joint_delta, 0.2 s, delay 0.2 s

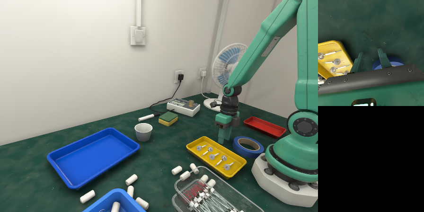R joints 8 13 146 27 171, 229 -33 18, -10 1 -99, 1 -100 -2, 41. Camera -23 566 409, 70 -59 -41, -63 -78 6

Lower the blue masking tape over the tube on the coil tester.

R500500500501500460
